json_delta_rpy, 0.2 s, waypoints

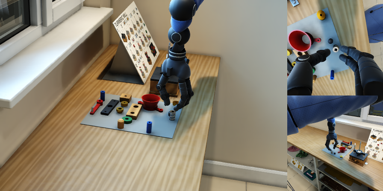R 654 -14 73, 0 0 -100, -96 28 0, 27, tips 0 -26 177, 15 24 178, -15 24 178. Base. Camera 261 1483 814, 29 -86 -42, -94 -35 6

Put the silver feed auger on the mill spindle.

{"arm": {"position": {"x": 0.2, "y": -0.1, "z": -12.2}, "rotation": {"roll": 0.0, "pitch": -0.1, "yaw": 0.0}, "thumb": {"thumb_x": 0.0, "thumb_y": 0.1, "thumb_z": 0.2}, "index": {"index_x": 0.0, "index_y": 0.3, "index_z": 0.3}, "middle": {"middle_x": 0.0, "middle_y": -0.1, "middle_z": 0.3}}}
